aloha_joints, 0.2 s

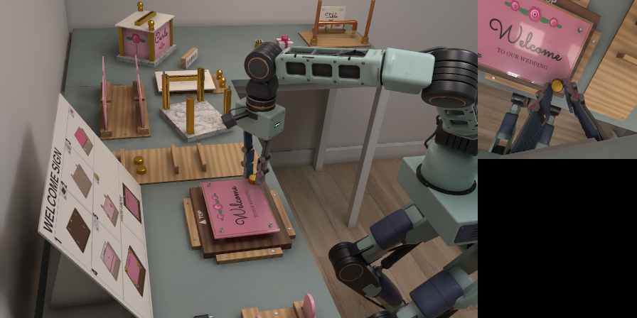R joints -45 49 -77 90 48 80 107, 543 -17 71, -1 -1 -100, 60 -80 0, 24. Torso joints 186. Base. Camera 823 893 761, -21 -80 -57, -97 21 6
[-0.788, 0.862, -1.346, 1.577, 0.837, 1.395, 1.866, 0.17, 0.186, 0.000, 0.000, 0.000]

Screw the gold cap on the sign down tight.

[-0.798, 0.868, -1.363, 1.585, 0.849, 1.399, 1.936, 0.09, 0.186, 0.000, 0.000, 0.000]
